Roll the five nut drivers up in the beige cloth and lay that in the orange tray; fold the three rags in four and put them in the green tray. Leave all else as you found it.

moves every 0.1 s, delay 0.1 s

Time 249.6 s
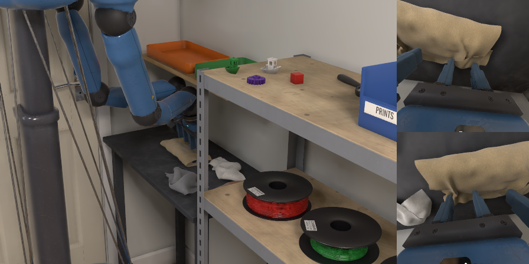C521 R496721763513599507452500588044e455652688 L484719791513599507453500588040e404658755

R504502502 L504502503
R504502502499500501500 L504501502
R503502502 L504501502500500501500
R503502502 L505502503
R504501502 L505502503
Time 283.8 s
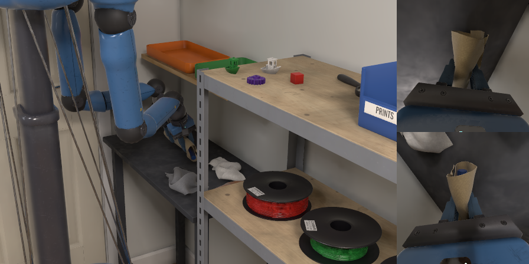C521 R488715759527591532416538462025e443660665 L477715783539592506585462538037e381661745

R500497500504500491500 L500496500504500491500
R500497499504500491500 L500496500504500491500
R500497500503499492500 L500497500503500492500
R500497500503499494500 L500497500503500493500
R500498500502500496500 L500498500502500495500
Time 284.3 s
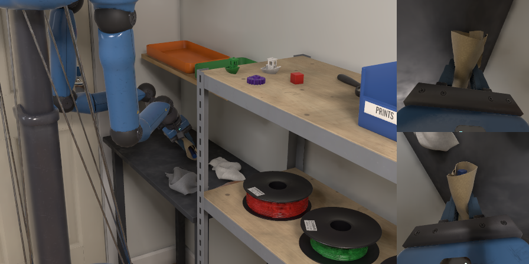C521 R488714759541583538423554465024e441660660 L477714783553584512577446534037e373660741

R500499499501500497500 L500499500501500497500
L500499500
hold
hold
hold
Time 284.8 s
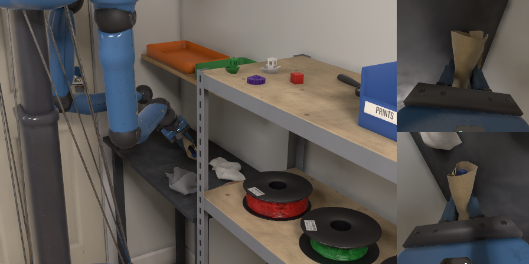C521 R488713759544581540425557466024e440660659 L477714783556582514575443534037e372660741

hold
B498500500
B496500500
B494500500
B493500500
B492500500
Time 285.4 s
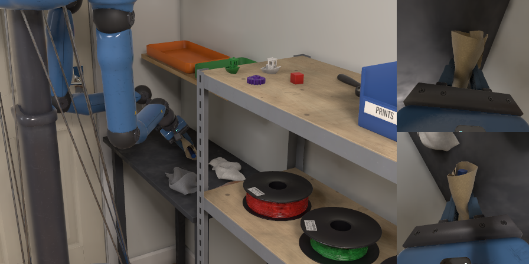C521 R486713758544581540425557466024e438660658 L475714782556582513575443534037e370660740

B492500500
B491500500
B491500500
L500498499500500499500 B490500500
L499498499 B490500500
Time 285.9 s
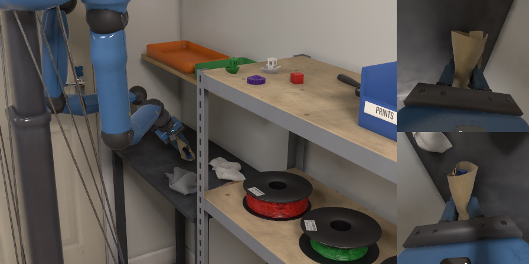C521 R482714755544581539425557466024e434660656 L470714780556582513575443534037e366660737

B490500500
L500499500 B491500500
B492500500
B493500500
B494500500
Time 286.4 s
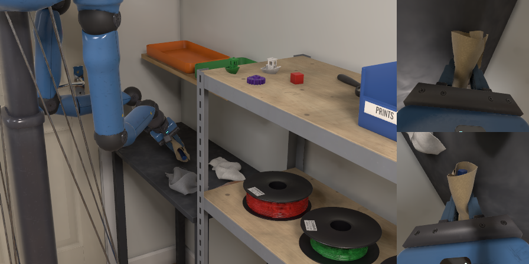C521 R477713753544581540425557466024e430660653 L466714777556582513575443534037e361660734

B495500500
B497500500
hold
B499500500
B498500500
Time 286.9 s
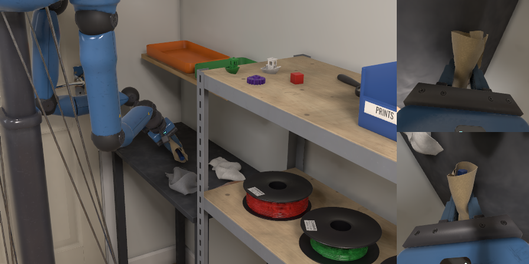C521 R476713752544581540425557466024e428660652 L465714776556582513575443534037e360660734

B497500500
B496500500
B494500500
B492500500
B491500500
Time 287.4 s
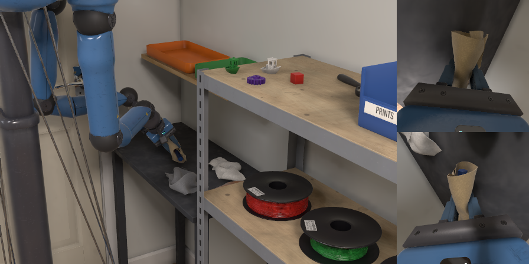C521 R474713751544581539425557466024e426660651 L462714775556582513575443534037e358660732

B491500500
B491500500
B490500500
B490500500
B490500500
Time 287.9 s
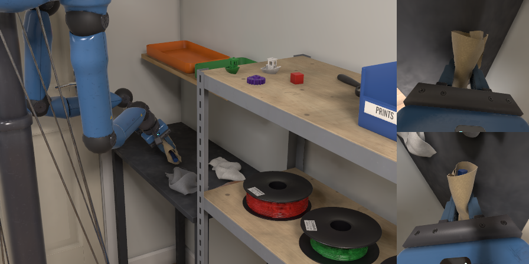C521 R469713748544581539425557466024e421660648 L458714772556582513575443534037e353660730

B491500500
B492500500
B493500500
B493500500
B495500500
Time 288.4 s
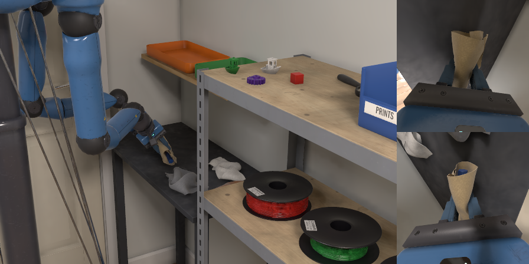C521 R465713746544581539425557466024e417660646 L454714770556582513575443534037e349660727

B496500500
hold
hold
B499500500
B497500500
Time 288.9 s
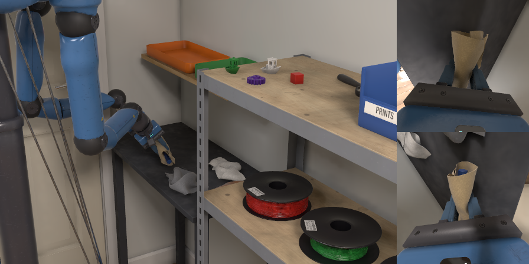C521 R464714745544581539425557466024e416660645 L453714769556582513575443534037e348660727

B495500500
B494500500
B493500500
B492500500
B491500500
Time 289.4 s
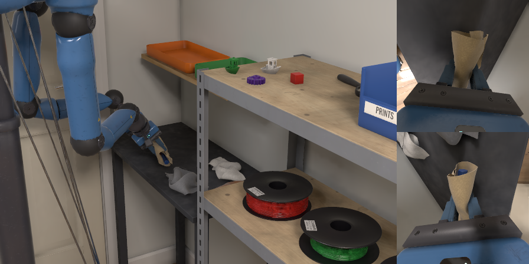C521 R461713743544581540425557466024e413660644 L450714768556582513575443534037e345660725

B490500500
B490500500
B490500500
B491500500
B491500500
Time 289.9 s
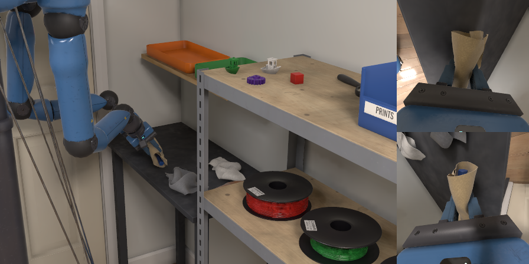C521 R456713741544581540425557466024e408660641 L445714765556581513575443534037e340660722

B492500500
B494500500
B495500500
hold
B498500500
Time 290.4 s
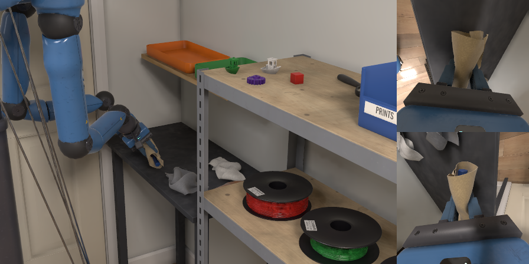C521 R453713739544581540425557466024e406660639 L442714763556582513575443534037e337660721

hold
hold
hold
R500498500 L500498500
R500494500e500494500 L500493500e500494500
R500487500e500487500 L499486500e500487500
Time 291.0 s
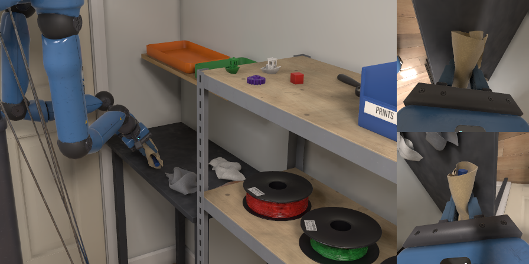C521 R453713739544581539425557466024e405660639 L442713763556582513575443534037e337659720

R499481499e500482500 L499480500e500482500
R499476499e500480499 L499476499e500480500
R500475500e500479500 L500474499e500479500
R500478500e500479500 L500477500e500479500
R500478500e500480500 L500478500e500480500
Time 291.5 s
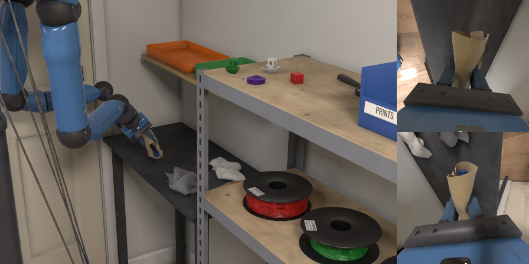C521 R453701739544581539425557466024e405649639 L442701763556582514575443534036e337648720

R500479500e500480500 L500479500e500480500
R499480500e500480500 L500479500e500480500
R499481500e500480500 L500480500e500480500
R500480499e500480500 L500480500e500480500
R500480499e500480500 L500480499e500480500
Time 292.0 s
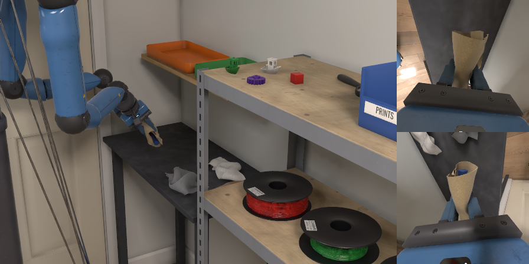C521 R453690739544581539425557466024e405637639 L442690763556582513575443534036e337636720

R500482500e500480500 L500482499e500480500
R500488500e500481500 L499487500e500481500
R499494500 L500493500
hold
hold
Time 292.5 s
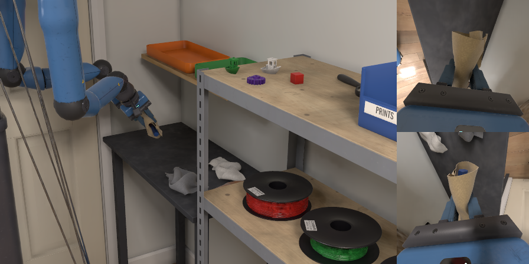C521 R453683739544581539425557466024e405630639 L442684763556582513575443534036e337629720

R500499500
hold
hold
R500497500 L500496501
R500494502 L500494502
R501490503498499499500 L500491503499499499500
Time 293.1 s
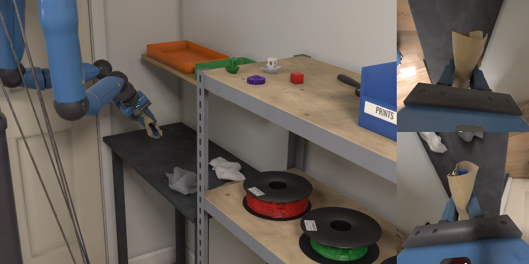C521 R453683739544581540425557466024e406630640 L442683764556581513575443533036e337630720

R501485505 L500487504498499499500
R501480506498499499500 L501482506497499498500
R502477508497498499500 L501479507497498498500
R503474509496498498500 L502476508497498498500
R503471509496498498500 L502473509497498498500
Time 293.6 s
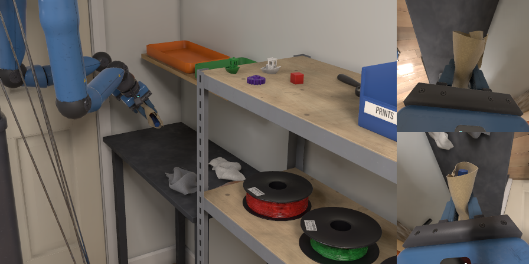C521 R455673743545581537427557462024e407630645 L442674767558581511573443538036e339630721

R502469510497498498500 L501471510498498498500
R501470510498498498500 L501471510498498498500
R500470510498499499500 L500471509498498498500
R500470510498499499500 L500470509499498498500
R500470509499498499500 L499469509500498499500
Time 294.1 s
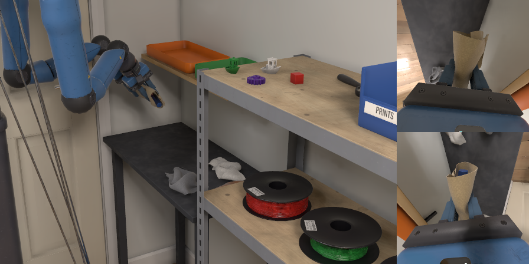C521 R456656748547581535430558458024e409628654 L443659772560579510569442543036e344630722

R499469509 L498469509500498499500
R499469509500498500500 L498469509500498499500
R499470509500498499500 L498469509500498499500
R499470509 L499468509
R499469510500499499500 L499468510501498499500
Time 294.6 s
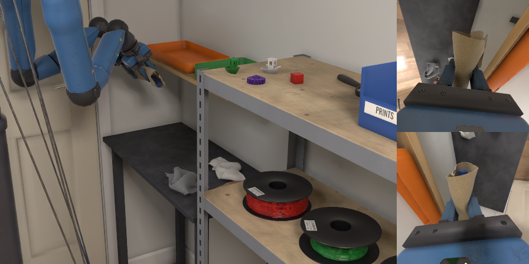C521 R455639754547580537433559456024e411625663 L442642777561579512567441545036e350631727

R500470510 L500469510
R502471510500498500500 L502470510500499499500
R504471511 L505470511500499499500
R507472512500499499500 L507471512
R510474512 L510473513500499499500
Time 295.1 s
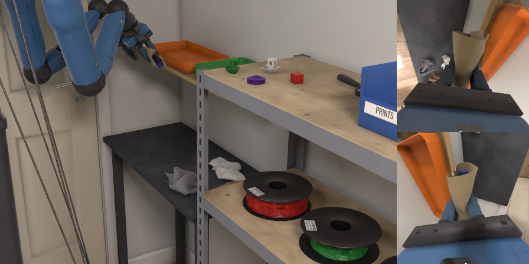C521 R457622760547580538434560455024e414620675 L443625783561578514566440546036e361629736

R512476513 L513475513
R515480513 L515478514501500499500
R517483513500500499500 L517482514
R517487513 L518486514500499499500
R517490511 L518489512
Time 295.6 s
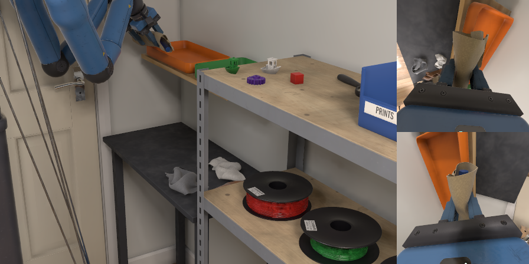C521 R465611767548579538435561455025e419613685 L451614790562577515565439545036e373625746

R515494509 L516493510
R513497507 L513496508
R509498505 L509497505
R505498503 L505497503
L502498501
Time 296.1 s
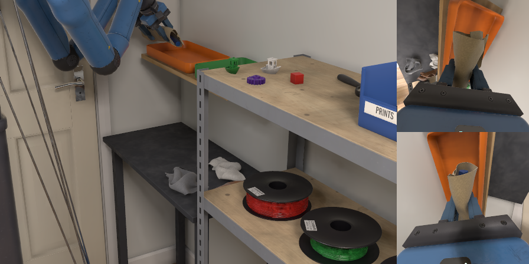C521 R472609772548579538435561455024e423609689 L459612795562577515565439546036e379623750

L500498500500500499500
R499500499
hold
L500499500
R502501500499499501500 L502500500
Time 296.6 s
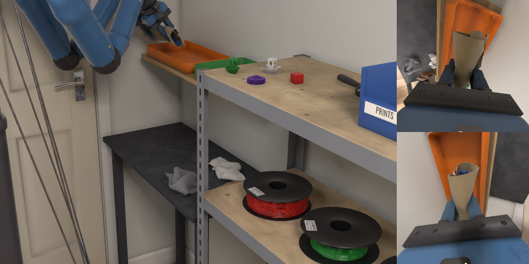C521 R473609772548579539435561455025e423609689 L459611795562577515565439546036e379623750

R505501502499500502500 L505500502499500501500
R509502504498500503500 L509500504499500503500
R512503505497500504500 L513501506498500504500
R516504507497500506500 L517503507497500505500
R519505508497500507500 L519504508497500507500
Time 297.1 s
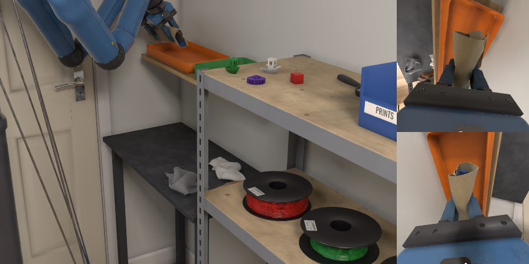C521 R478610775542583536431555454024e428605692 L465613798557581512569445547036e385619754

R517508507496500508500 L517506508497500507500
R514510506496501508500 L514508507497501507500
R510513504497500508500 L510510505497501507500
R507515503497500508500 L507512503497500507500
R503515501498500507500 L504512502498500507500
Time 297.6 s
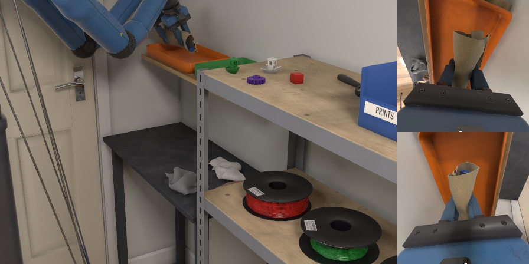C521 R486617778529591529423541452024e436597696 L472619801544590506577459549036e394612759

R501513500498500506500 L502511501499500506500
R501510500498500504500 L501508500499500504500
R500505500499500503500 L500504500
hold
L499499499
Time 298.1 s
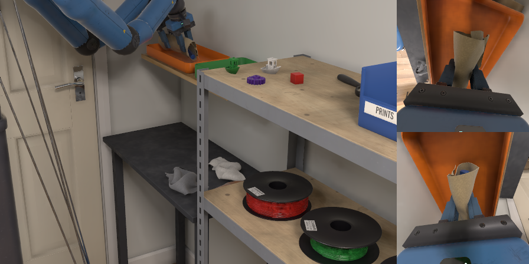C521 R487622779523593528419534451024e438595697 L473623802538593504580465549036e396611760

hold
L500499499
hold
hold
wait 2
R498499499 L500499499
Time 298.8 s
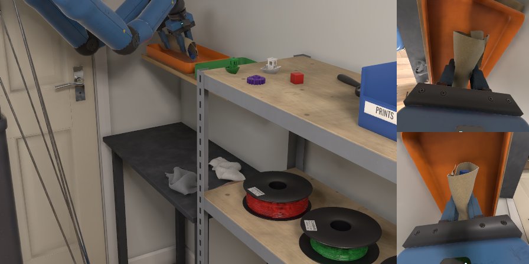C521 R487622779523593527420534451024e438595697 L473623802538592504580465549036e395611760

hold
hold
hold
R500500500 L501499500
R501502500500499501500 L501501501500500501500
R501504500500499502500 L502502501500500502500
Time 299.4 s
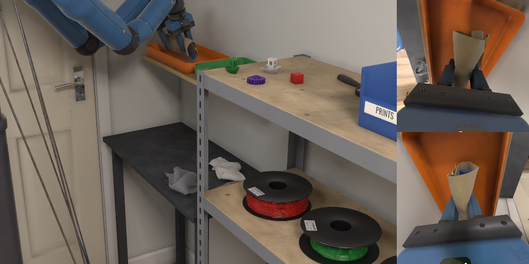C521 R487622779523593528419534451024e438595696 L473624802538593504580465549036e396611760

R502504501 L502503501
R502503501499500502500 L503502502500499501500
R502503501 L503502502
R502503501500499501500 L503502502500500501500
R502503501500499501500 L503502502
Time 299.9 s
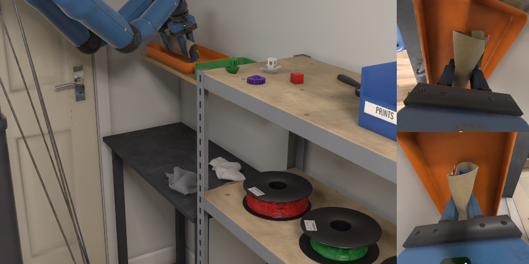C521 R488625779520594527418531451024e440594697 L475626803535594503581468549036e398609760

R503502501 L503501502
R503502502500499501500 L503501502500499501500
R503502502500499502500 L503502502
R503503502 L504502502500500501500
R503503501500500501500 L504501502
